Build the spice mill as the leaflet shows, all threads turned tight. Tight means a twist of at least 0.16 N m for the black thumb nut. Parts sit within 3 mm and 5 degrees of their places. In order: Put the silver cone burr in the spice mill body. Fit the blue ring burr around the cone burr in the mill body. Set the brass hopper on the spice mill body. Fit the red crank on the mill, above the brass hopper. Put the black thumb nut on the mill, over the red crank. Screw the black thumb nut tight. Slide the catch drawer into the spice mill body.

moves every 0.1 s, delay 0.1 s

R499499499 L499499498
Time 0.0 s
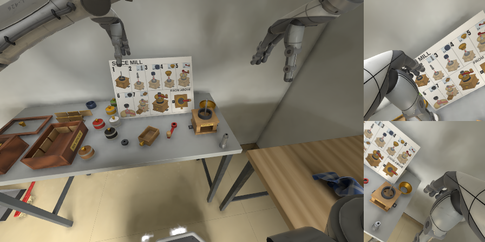C543 R562535341500600500482500598104t509490633i525612635m507613635r489613631e639525291 L450538375500600500518500402104t509510633i525388635m507387635r489387631e389528305

B504500500
B514500500
B527499500
B538499499
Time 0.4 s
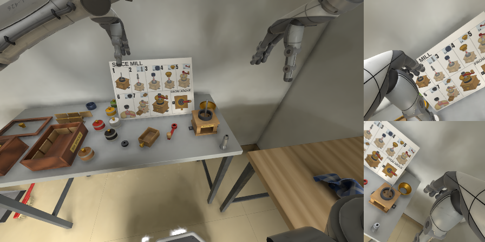C542 R562534342500600500482500598104t509490633i525612635m507613635r489613631e639525293 L450537376500600500518500402104t509510633i525388635m507387635r489387631e389528307

B542499499
B538499500
B529499500
B516499500
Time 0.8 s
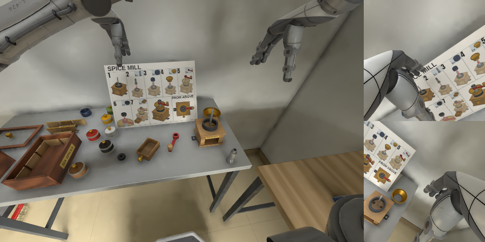C543 R562535341500600499482501598104t509490633i525612635m507613635r489613631e639524289 L450538375500600499518499402104t509510633i525388635m507387635r489387631e389528303

hold
R500498495
hold
hold
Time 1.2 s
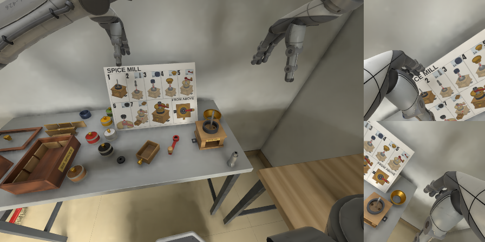C543 R562534341500600500482500598104t509490633i525612635m507613635r489613631e639525292 L450537375500600500518500402104t509510633i525388635m507387635r489387631e389528305

hold
hold
hold
hold
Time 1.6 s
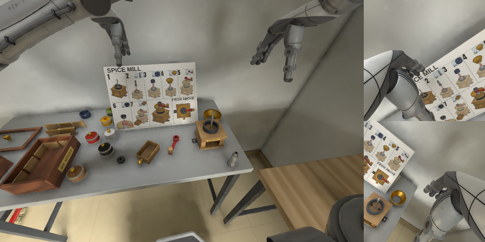C543 R562535341500600500482500598104t509490633i525612635m507613635r489613631e639525291 L450538375500600500518500402104t509510633i525388635m507387635r489387631e389528305

hold
Lr499511501
Lr499545493
L499500499i501500500r500563468
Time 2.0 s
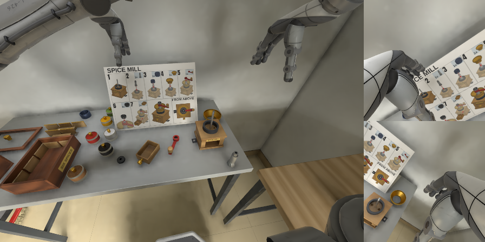C543 R562535341500600500482500598104t509490633i525612635m507613635r489613631e639525291 L450538375500600500518500402104t509510633i525388635m507387635r487421628e389528305

Lr501551444
Lr502522452
hold
Lr500500492
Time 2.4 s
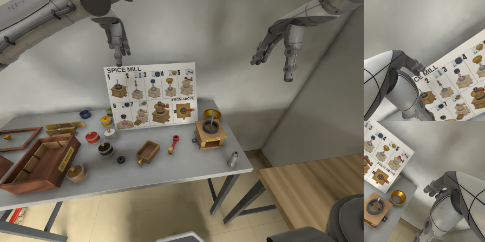C543 R562535341500600500482500598104t509490633i525612635m507613635r489613631e639525291 L450538375500600500518500402104t509510633i526388635m507387635r489457574e389528305

hold
R502499499 L501500497500501500500
R506499500 L505502495500503500500t500498501i500501500e500496499
R514498500 L511505492500506500500t501494501i500504501m500504500e499498499
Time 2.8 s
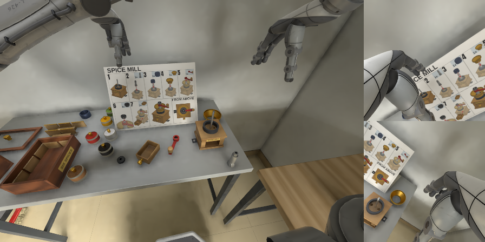C543 R563535342500600500482500598104t509490633i525612635m507613635r489613631e640525289 L452538375500600500516500401104t509510633i526388635m507387635r489457571e389527304

R523497501 L517508488500509500500t501491501i500507501m500507500
R534496502 L525513484500513499500t502491500i500510500m500510500
R542496503 L532517480500516499500i500510500m500510500
R548495504500500500500 L536518478500518500500i500509499m500511500
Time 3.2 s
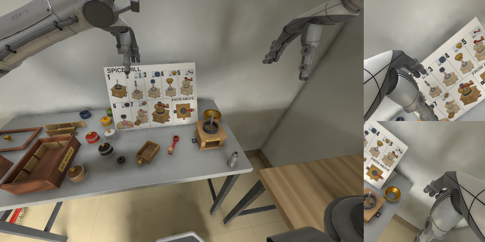C543 R577534343500600499482501598104t509490633i525612635m507613635r489613631e645520271 L462544369500600500498500400083t510498635i526400636m506398635r489457571e389531305

R551495504e497465436 L537519477500519500500t501497499i500509500m500511500
R549496504e494474452 L537520477500519499500t501493500i500510500m500511500
R544498504 L538521477500519499500t502491500i500511500m500510500
R535501504e500499484 L535519479499518499500t502490500i500511500m500510500
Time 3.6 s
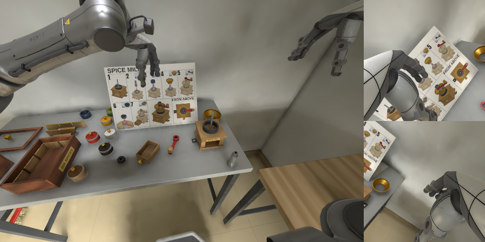C543 R600533346499600499482501598104t509490633i525612635m507613635r489613631e643508249 L480554358499600500467500406060t512491634i526415635m506414635r489457571e392537309

R523502502e506512498 L530516482499515500500t502490500i500506500
R515502500e510522508 L525513485500513500500t502489500i500505500m500505500
R509502500e510522511 L527514483500514499500t500499500i500501500m500501500
R504503499e506515509 L532517480500517499500t500492499i499507499m500506499r500499499
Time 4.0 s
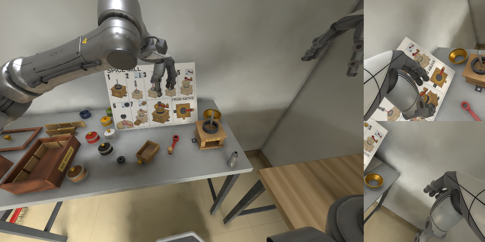C543 R606534346499600500482500598104t509490633i525612635m507613635r489613631e646515249 L492560351499600500448500415045t513482634i526420635m506420635r489457571e396541312

R501502499e503508506 L537519477500519499500t500500501i500502500m500501500r500499500
L538520476500519499500t501497500m500501500
L538520477500519499500t500494500i500502500m500503500
L538520477500519500500t502479495i499509498m500510497r500500497
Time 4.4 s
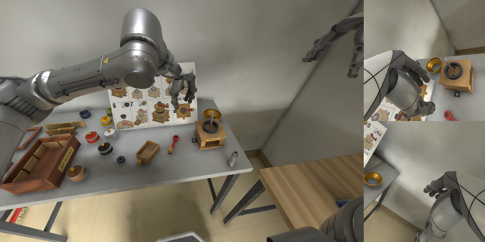C543 R606535346500600499482500598104t509490633i525612635m507613635r489613631e647516250 L509569342500600501426500433034t514475634i525425635m506424635r489456571e405548316

L538520477500520500500t500499500i500499500m501500500r500501500
L538520477499520499500
L538520477499519499500m500494502
L538520477500519499500
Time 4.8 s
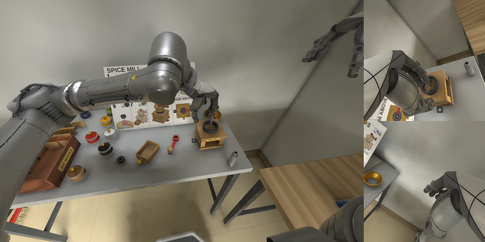C543 R606535346500600499482500598104t509490633i525612635m507613635r489613631e647516251 L523577334499600500411499454036t514475634i525423635m507423635r489457571e417554320

L538520477500519499500
L538520476500519499500
L536520478500518499500
L533521479500517499500
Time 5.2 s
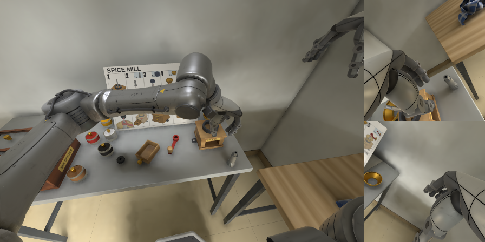C543 R606535346500600499482500598104t509490633i525612635m507613635r489613631e646516251 L540586324500600500402500480037t514476634i525422635m507422635r489457571e430559322

L528519483500515499500
L521517487500512499500
L513513491500508500500
L506508494500504500500
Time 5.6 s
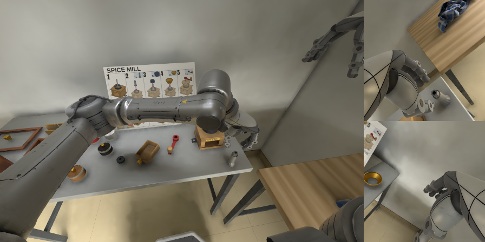C543 R606535346500600499482500598104t509490633i525612635m507613635r489613631e646516251 L550594318499600500400499499037t514476634i525422635m507422635r489457571e439563323

L502504497
hold
hold
hold
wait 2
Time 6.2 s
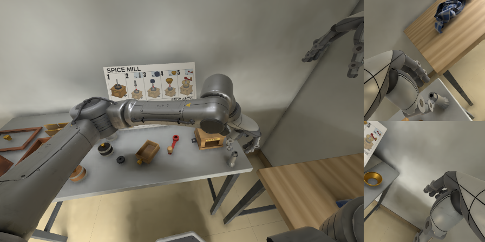C543 R606535346500600499482500598104t509490633i525612635m507613635r489613631e646516251 L550595318500600500400500500037t514476634i525422635m507422635r489457571e439564323

R498498498 L498498498
hold
R498498498
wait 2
L500503500
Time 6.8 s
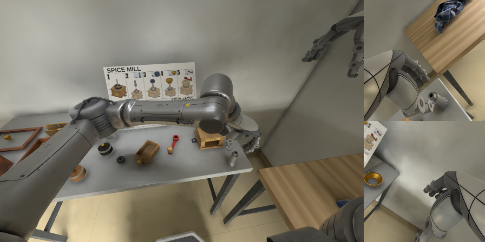C543 R606534346500600499482500598104t509490633i525612635m507613635r489613631e646516251 L550595318500600500400500499037t514476634i525422635m507422635r489457571e439564323

L500507501
L500514501
L500521501
L499524500
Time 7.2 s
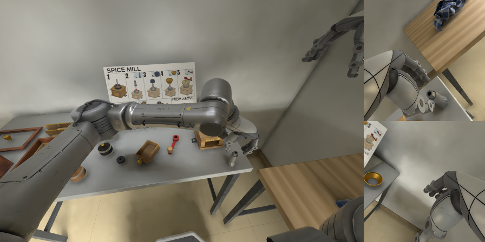C543 R606534346500600500482500598104t509490633i525612635m507613635r489613631e646516251 L550601319500600500400500499037t514476634i525422635m507422635r489457571e439568322

L499521499
L499515499
L500508499
hold
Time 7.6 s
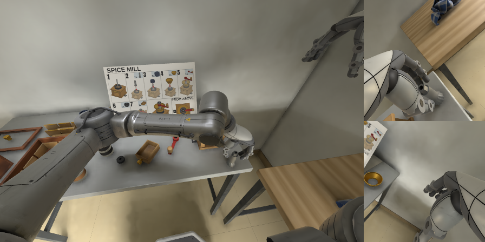C543 R606534346500600499482500598104t509490633i525612635m507613635r489613631e646516251 L550608319500600500400500499037t514476634i525422635m507422635r489457571e439572321

hold
Lt500498500i500501500m500502500
Lt501494500i500505500m500506500
Lt501491500i500508500m500509500
Lt502490500i500510500m500510500
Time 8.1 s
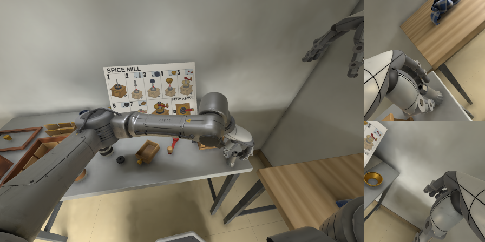C543 R606534346500600499482500598104t509490633i525612635m507613635r489613631e646516251 L550608319500600500400500499027t515471634i525427635m507428636r489457571e439573321

Lt501491500i500510500m500506500
Lt500502500i500505500m500506500
Lt500495498i500503499m500504498
Lt502478492i498508496m500509495r500499498
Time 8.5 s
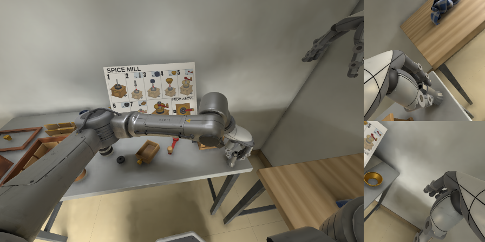C543 R606534346500600499482500598104t509490633i525612635m507613635r489613631e646516251 L550608319500600500400500499017t515468635i526435636m507435636r489457571e439572321

Lt504464484i497515493m499514492r501500497
Lt505462482i497518493m499517492r500500497
Lt504464483m499517491r500500497
Lt504466483r500500497
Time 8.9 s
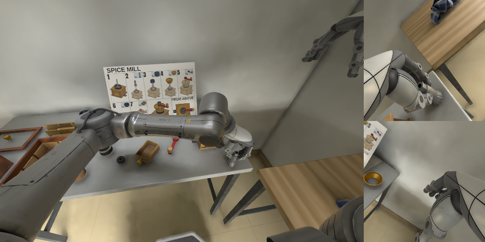C543 R606534346500600499482500598104t509490633i525612635m507613635r489613631e646516251 L550608319500600500400500499011t517463633i526435635m507435635r489457568e439573321

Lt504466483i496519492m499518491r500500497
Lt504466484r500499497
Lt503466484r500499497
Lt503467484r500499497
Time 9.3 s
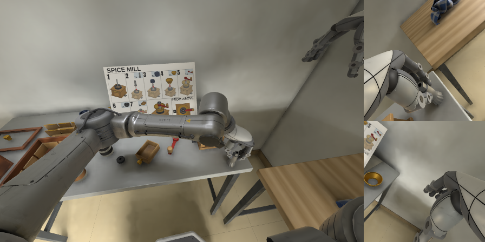C543 R606534346500600499482500598104t509490633i525612635m507613635r489613631e646516251 L550608319500600500400500499011t517462633i526435635m506435635r489456564e439573321

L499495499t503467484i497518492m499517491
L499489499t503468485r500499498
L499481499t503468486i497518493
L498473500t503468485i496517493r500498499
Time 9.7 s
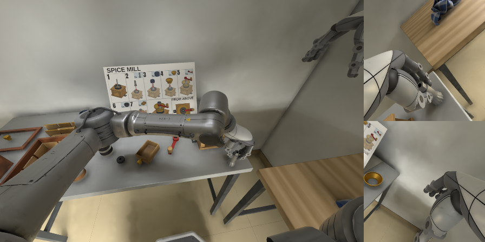C543 R606534346500600499482500598104t509490633i525612635m507613635r489613631e646516251 L550605319500600500400500499010t517462633i527435635m505436635r489455561e439570321

L496465504501499500500t503467485
L493460509t503468485
L490458515500498500500t503468485i496518493
L487459520t503468485
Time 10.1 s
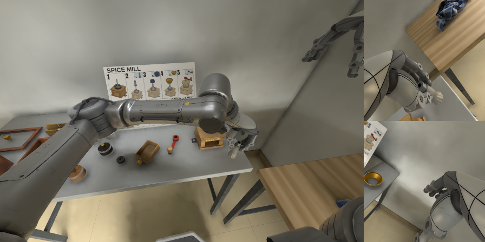C543 R606534346500600500482500598104t509490633i525612635m507613635r489613631e646516251 L548591322500600501400500498011t517462633i526435635m505436635r489453560e437560323

L484460526500498500500t502468485
L482462530500498500500t502468485i497519492
L481463532500498500500t502468485
L481465532500498500500t502469485
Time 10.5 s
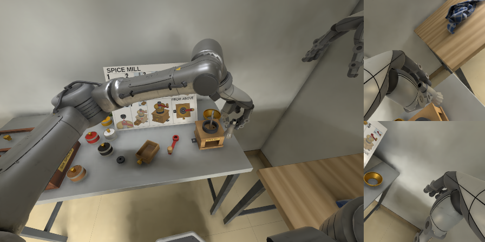C543 R606534346500600500482500598104t509490633i525612635m507613635r489613631e646516251 L542575334500600500400500495010t517462633i527435635m505436635r489453560e433550323

L482469530500498500500t502469486i495518493m501516492
L483474526500498500500t502469486
L486482522t502469486
L489490517t502470486
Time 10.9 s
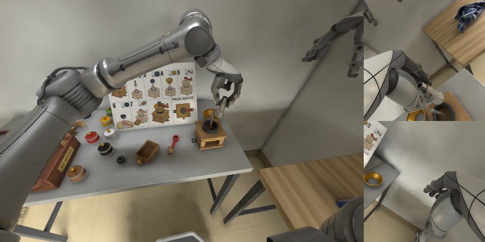C543 R606534346500600500482500598104t509490633i525612635m507613635r489613631e646516250 L534562347500600499400500493011t516463633i526435635m508435635r489453560e431543323

L493498510501499500500t501470487i497518493m498516492
L496502505t501471487i497517493
L498504501t501471487m499515492
L499503499t501472488
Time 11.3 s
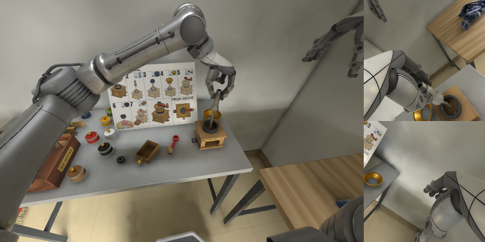C543 R606534346500600499482500598104t509490633i525612635m507613635r489613631e646516250 L532563351500600500400500492011t517462633i526435635m506435635r489453560e430544323

Lt501471487m500515492
Lt501470487i497518493
L499499499t501470487
Lt501470487i496517493
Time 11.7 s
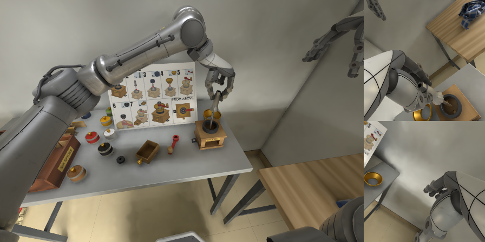C543 R606534346500600499482500598104t509490633i525612635m507613635r489613631e646516250 L532564351500600500400500492011t516463633i527436635m507435635r489453560e430544323

Lt501471487
L498498498500500499500t501472488m499515493
L498499498500500498500t501472488i496516493
L497499498500500497500t501471487
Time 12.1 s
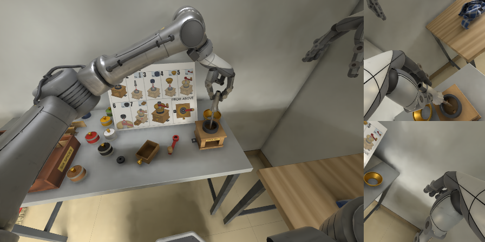C543 R606534346500600499482500598104t509490633i525612635m507613635r489613631e646516250 L532564351501600500400501492011t516463633i526435635m507435635r489453560e430545323

L496499499500500496500t501471487
L497501499500500496500t501470486i497518492m499515492
L497503498500500496500t501468485i497519492m499516491
L498505498t501467485m500517491e496504500
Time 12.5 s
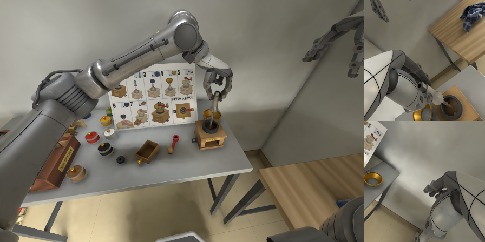C543 R606534346500600499482500598104t509490633i525612635m507613635r489613631e646516250 L532565351506600500401506492011t516463633i525435635m506436635r489453560e427549322

L499505498t501467484i497519492
L500504498t501467484
L499502498t501467484
Lt501467485m498517492
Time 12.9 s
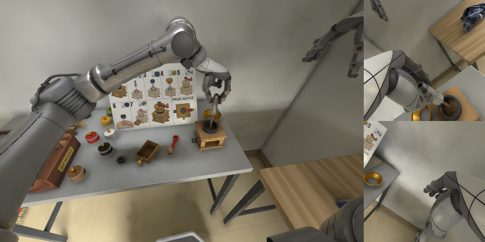C543 R606535346500600499482500598104t509490633i525612635m507613635r489613631e646516250 L532567351507600500401507492011t516463633i527436635m508435635r489453560e426550322

L499499499t501468485
L499499499t501469486
Lt501469486i496518493m500516492
L499499498t501469486
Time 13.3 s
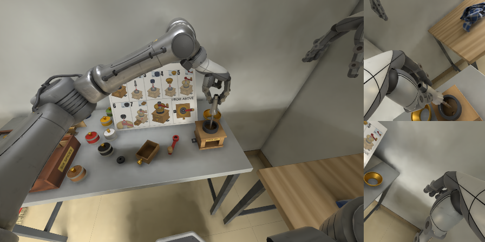C543 R606535346500600499482500598104t509490633i525612635m507613635r489613631e646516250 L531567351507600500401507492011t516463633i527436635m506436635r489453560e426550322

L499501498t501470486m500515492
L499505499t500470487i495517493
L499514499501501500500t500471488i495516493m500514493
L499522499501503500500t500472488
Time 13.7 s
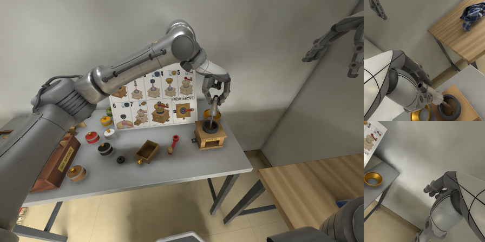C543 R606534346500600500482500598104t509490633i525612635m507613635r489613631e646516250 L531571351507600500401507492011t516463633i526435635m506436635r489453560e425552322

L499529499500505500500t500472488
L499533499500506500500t500471487
L499532499500506500500t500471487
L499526499500505500500t500470487i497517493m499515493
